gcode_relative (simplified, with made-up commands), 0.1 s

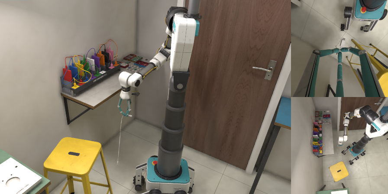R 316 -224 696, 0 0 -100, 45 89 0, 4, tips 0 -6 200, 8 6 199, -7 6 200. Base. Camera 185 1233 1737, 0 -85 -52, -100 -2 4

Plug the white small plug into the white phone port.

G91 G1 X0.0 Y0.0 Z0.0 A0.0 B0.0 C0.0 S0.0
M100 (base) 0.1 0.1 -2.9
